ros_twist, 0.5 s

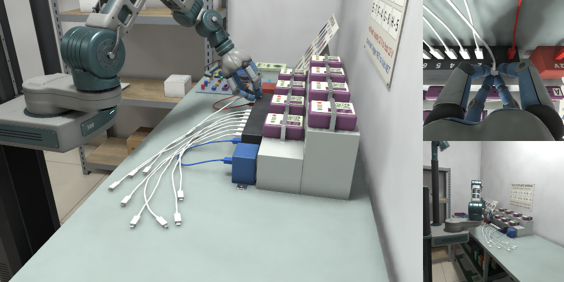R 554 346 894, 59 2 -81, 54 73 41, 12, tips 0 -20 158, 26 0 158, 0 11 160, -9 0 159. Base. Camera 743 -795 1276, -26 86 -44, 96 28 -1

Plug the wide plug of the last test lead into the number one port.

twist: {linear: {x: 0.000, y: 0.000, z: 0.000}, angular: {x: 0.00, y: 0.00, z: 0.00}}
gripper: {position: 0.004}
thumb: {thumb_x: 0.000, thumb_y: -0.023, thumb_z: -0.003}
index: {index_x: -0.010, index_y: 0.000, index_z: 0.001}
middle: {middle_x: 0.000, middle_y: 0.000, middle_z: 0.000}
ring: {ring_x: 0.000, ring_y: 0.000, ring_z: 0.000}
cmd_vel: {linear: {x: 0.000, y: 0.000}, angular: {z: 0.000}}
